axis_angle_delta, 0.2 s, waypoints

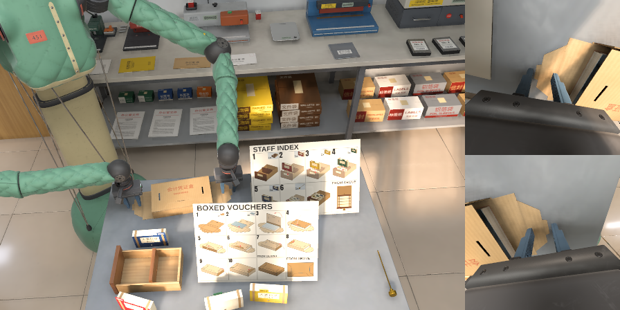R 626 9 21, 2 5 -100, -42 -91 -5, 36. L 792 369 20, -2 -5 -100, -42 -91 6, 36. Base. Camera 1770 -182 1372, -60 36 -72, 56 83 -5

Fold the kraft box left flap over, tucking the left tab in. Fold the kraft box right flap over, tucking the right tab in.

right position: 0.0 0.1 -0.7; rotation: 0.39 -0.52 -0.76 0.2
left position: -0.1 0.0 -0.7; rotation: 0.57 -0.80 0.18 0.3
base: 0.0 0.0 0.0
